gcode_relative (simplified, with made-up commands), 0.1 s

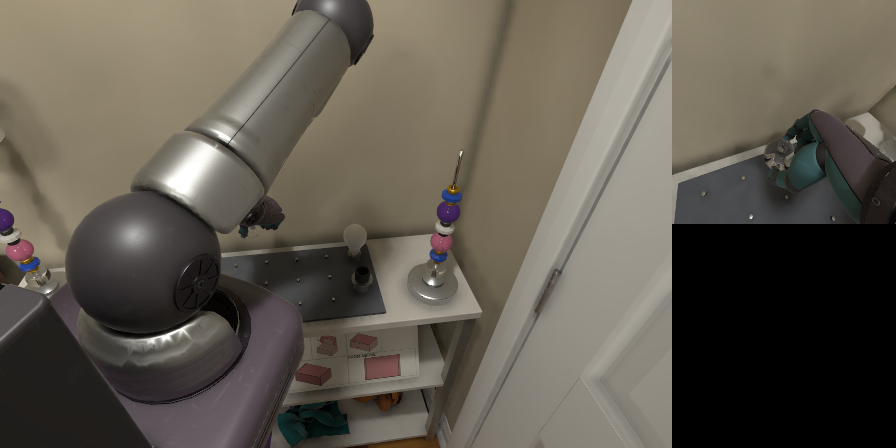R 518 186 159, 12 41 -91, 96 -28 0, 27, tips 15 17 124, 15 74 125, 6 44 66, -10 41 58, -21 40 53. Base. Camera -117 -219 765, 74 23 -64, 30 -95 0

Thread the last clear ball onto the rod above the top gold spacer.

G91 G1 X1.2 Y-19.1 Z15.0 A0.0 B0.0 C-3.2 S11.9
M100 (middle) 0.0 0.5 -1.5
M100 (ring) -0.4 0.8 -1.0
M100 (little) -0.5 1.2 -1.1
